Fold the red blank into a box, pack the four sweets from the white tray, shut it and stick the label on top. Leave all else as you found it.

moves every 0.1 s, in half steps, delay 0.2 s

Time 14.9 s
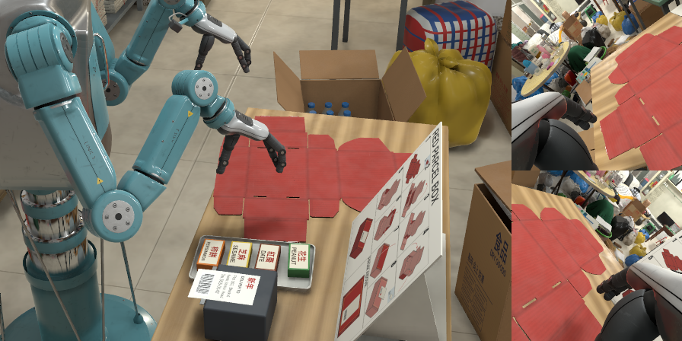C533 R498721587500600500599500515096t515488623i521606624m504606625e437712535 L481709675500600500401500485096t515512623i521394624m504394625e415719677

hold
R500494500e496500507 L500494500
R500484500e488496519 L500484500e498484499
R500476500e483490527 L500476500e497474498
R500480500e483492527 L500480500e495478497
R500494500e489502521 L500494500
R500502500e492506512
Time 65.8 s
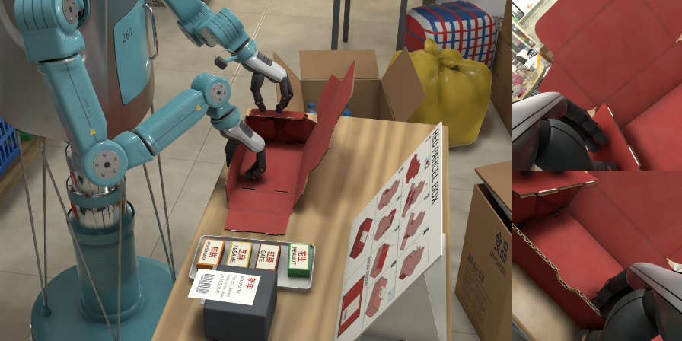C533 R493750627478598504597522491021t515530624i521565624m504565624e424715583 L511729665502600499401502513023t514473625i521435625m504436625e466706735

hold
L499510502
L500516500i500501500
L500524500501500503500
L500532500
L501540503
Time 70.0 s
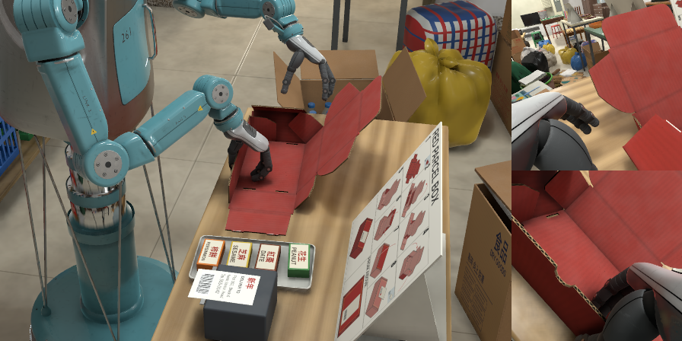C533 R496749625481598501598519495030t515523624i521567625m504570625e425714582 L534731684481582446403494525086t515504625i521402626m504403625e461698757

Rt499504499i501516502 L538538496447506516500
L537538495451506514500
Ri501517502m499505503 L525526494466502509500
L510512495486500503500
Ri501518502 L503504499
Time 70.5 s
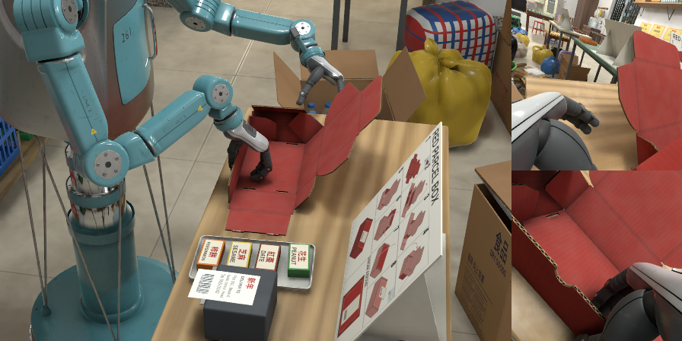C533 R495749625481598501598519495030t515523624i521567625m504570625e425714582 L543739682468546417406494534086t515504625i521402626m504403625e468702742

Ri501519502
R497522498500500507500
Rt500504500i501520502
hold
Ri501520501 L504504500
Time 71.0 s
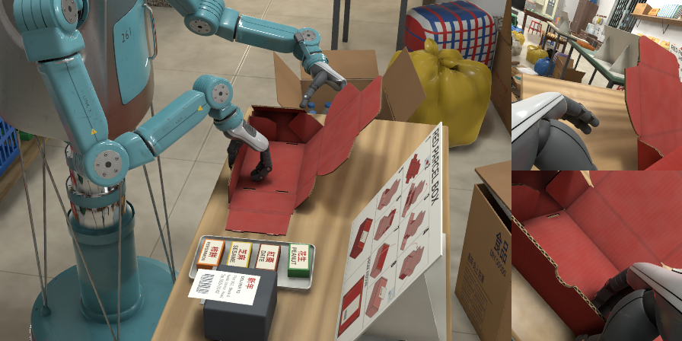C533 R495749626481598501598519496031t515523624i521568625m504570625e425714582 L544740682468543416406495534086t515504625i521402626m504403625e468702741

Rm500505502
Ri501520501
hold
Rm500504502
L504502490499506502500
L502502471501520503500
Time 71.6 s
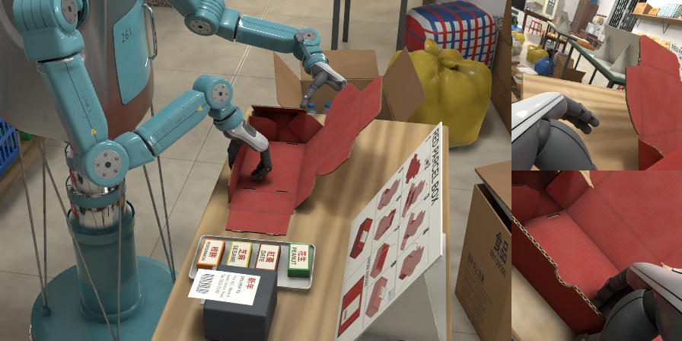C533 R495749626481598501598519496031t515524625i521570625m504571625e425714582 L544740682467543416406495534086t515504625i521402626m504403625e469702741

Rt501503499i501519502 L499498457502534501500
L494496454502538497500
L490494463500536488500t500501500
Rm501503502 L486494477498530480500t500494501i500504501m500503500
L484492488496524473500t500500499i500499500m500500499
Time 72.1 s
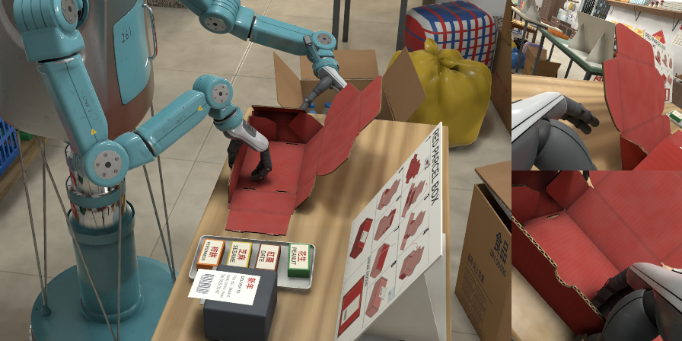C533 R495749626481598501598519496031t515524624i521570625m504571626e425714582 L541739673448545428418497557087t515504625i521402626m504403625e481695730

R497524498 L483492494490520470500t500493501i500504501m500503500
Ri501520501m500503502 L481492497486518470500t500503499i500498499m500501500
L479492496486518470500t500498500i500501500m500502500
Rt500503499 L479492496487516473500t500487501i500507501m500505500
L482494495489510481500t501470499i500518501m500511499
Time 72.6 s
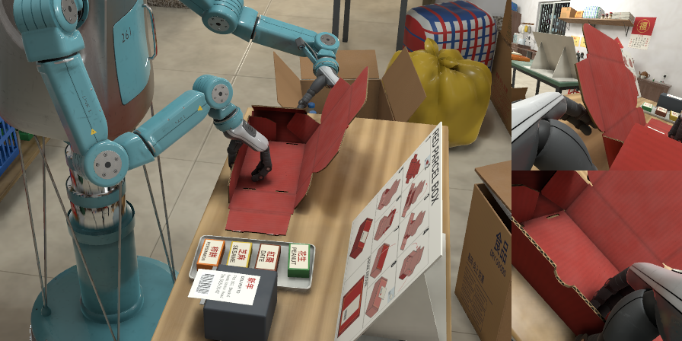C533 R495749625481598501598519496031t515524624i521569625m504570626e425714582 L536737672448554433433523571081t515501625i521404626m504405625e480696729

L483496494492504486500t501472498i500517500
L485500493495500490500t500487499i500508500m500504500
L488500492495498492500t500490496i500512497m500513499
Ri501521501m500502501 L490500494495494492500t500494498i500512498m500515500
Rt499504499 L489500491494488494500t500498499i500509498m500512500
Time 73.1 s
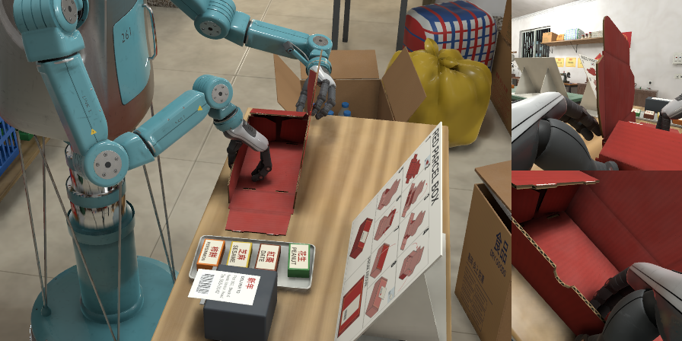C533 R495749625481598501598519496032t515523624i521569625m504570626e425714582 L531735670454556431440538570033t516471623i520424626m504422624e475701732

L489500491495484497500t500507501i501500500m500500501
L486500489496480500500t500511501i501498500m500495501
L485502486496474502500t500516501i501492500m500490500
Rt500504500 L485500483496470507500t501509501i502497500m500497500
L487498483496466510500t502509501i502496500m500497500e434524517
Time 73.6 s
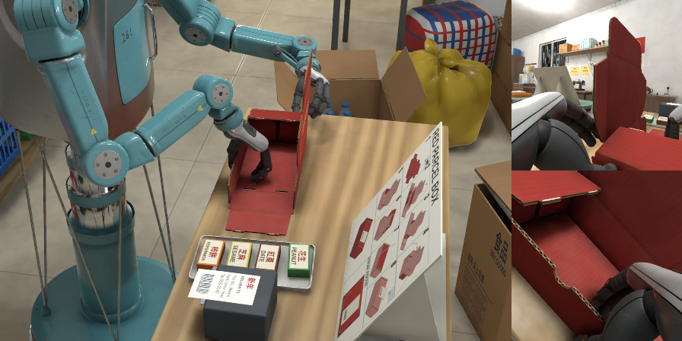C533 R495749625481598501598519496032t515523624i521569625m504570625e425714582 L529735668468555423430541558042t514480624i520423625m504423625e462708736

Rt500504500 L491498487496470510500
L495500492497482508500t503505500
Ri500522501 L499502494498494503500i501499501
L500502496t503501500i501500501
Rm500501501
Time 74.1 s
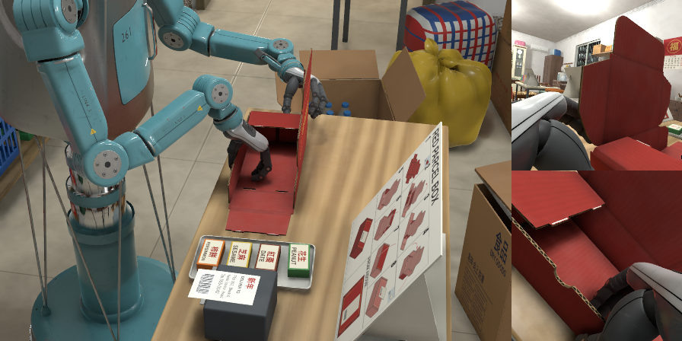C533 R495749625481598501598519496031t515524625i521570625m504571625e425714582 L528734666481552417417538542055t514490624i521418625m504420625e451711738

L500500496501498503500t501491500i500505500m500502500
L498496496502490511500t501484499i499510499m500504500
L496494495504482517500t502481498i499512498m500505499
Ri501522501 L493496496501476513500t502488498i500509498
L493496493500472507500t503491499i500508499m500504500
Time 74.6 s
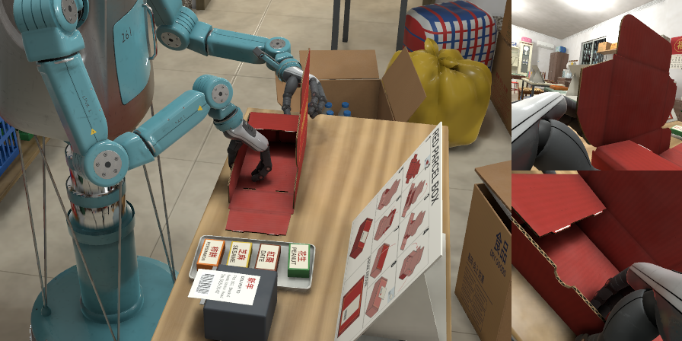C533 R495749626481598501598519496031t515524625i521570625m504571625e425714582 L527733666484552416413532537044t513481624i521422625m504424625e449711741

L492496490501470503500t504495500i500506500
Rm501500501 L491496487502470501500t505498501i500505500m500501501
L490498486503470499500t506500501i500504500m500499500
L489498484503470499500
Ri502522501 L490500482503470499500t508503501i500502500m500497500
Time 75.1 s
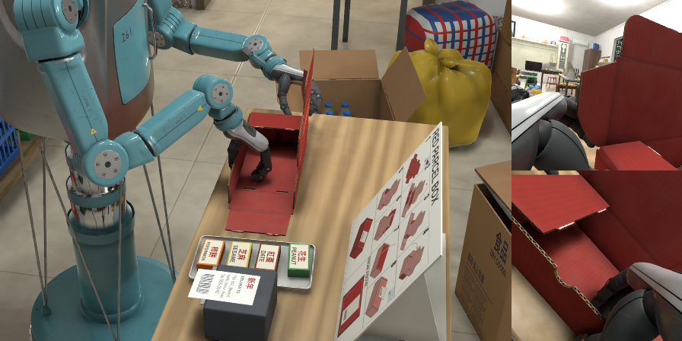C533 R495749626481598501598519496031t515524625i521570625m504570626e425714582 L527732666504555416405529514039t508478623i521422626m504427625e438713743

L492500483503470499500t508506501i501501499m500496500
Rm500501500 L492502483503470499500t509510502i501498500m500493501e437520420
L490504482506470499500t511510502i501500500m500496501e443512419
Rm499501500 L491504480506472499500t513515502i500498500m500496500e443506414
L492506479504476500500t515517502e457502430
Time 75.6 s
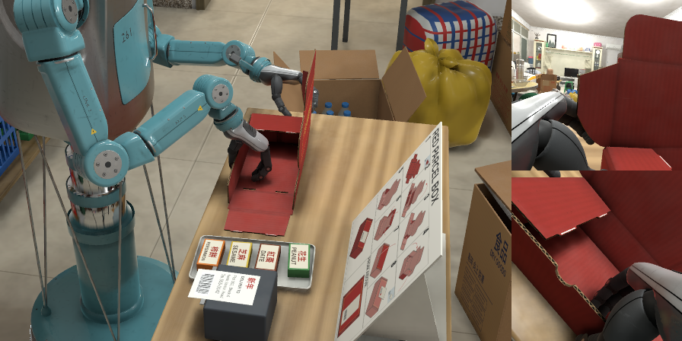C533 R495749625481598501598519495031t515524625i521570625m505570626e425714581 L526732666527559424406531490042t505476622i521419626m504420626e423718727

L494506480502486501500t517520502e484500480
Rt501503499i503521502 Lt519523502e506498525
Lt521525502e518498542
Lt523527501e521496542
Rt500503499 Lt524528500e523496538
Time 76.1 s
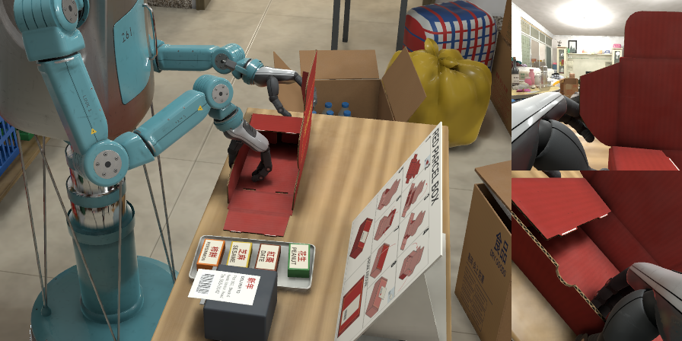C533 R496749625481598501598519495031t515524624i520569626m504571626e425714581 L526732666536561430408533481044t508477623i521417625m504418625e422718727

Ri504522501m500499500 L492504479t525529499i500501500e524494537
Lt526529498e525492535
Ri504523501 Lt525529498e527490532
Ri504521501 L494502480496494502500t514519498e513496509
L494502480502484501500t501496500i500504500m500501500e481512462
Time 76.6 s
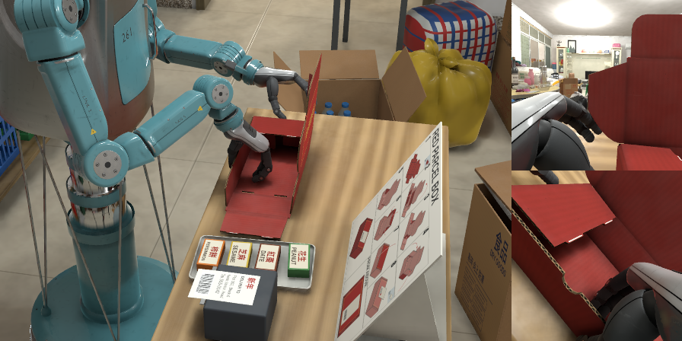C533 R496749624482598501598518495032t515524624i521573626m504570626e425714581 L526732665536562430407533482062t518495625i521418625m504418625e429715740

Ri504518501 L492504479504480500500t498485499i500508499m500503499e463518436
Ri505517501 Lt500481499i500509499m500504499
Rt501502500i504515500 Lt502501500i500495500m500498500
Lt504509501m500496501
Ri504514501 Lt504512501
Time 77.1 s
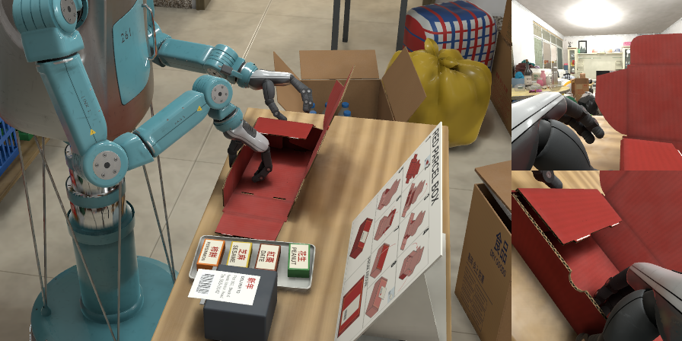C533 R496749624482598501598518495032t515525624i521574626m504570626e425714581 L525732663542563435410534474042t513480623i521425625m504421624e426716734

Rt500501501 Lt504513501
Ri504513502 Lt504514501
Ri504512501 Lt505514500
L500506496498500503500t505515500i500499500m500499500
Ri503511501 L504508498492500509500t506522499i500493500m500494500
